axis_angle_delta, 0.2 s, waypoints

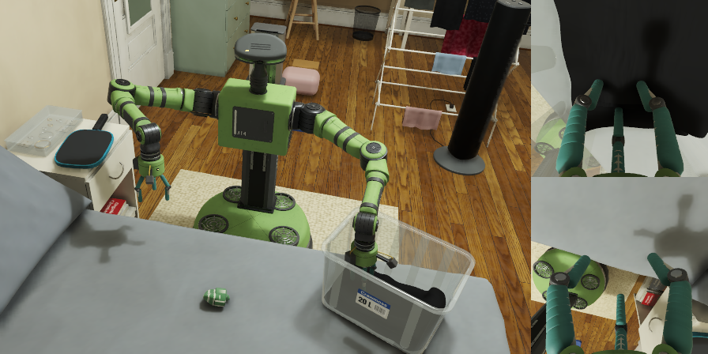R 461 -269 174, 13 5 -99, 77 -64 7, 89. L 550 466 40, 7 13 -99, 99 11 8, 56. Camera 1692 281 1222, -80 -11 -58, -18 98 6

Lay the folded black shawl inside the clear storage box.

right position: 0.0 0.0 0.0
left position: 0.1 0.3 -0.1; rotation: 0.92 -0.40 0.00 1.5; gripper: 4.6
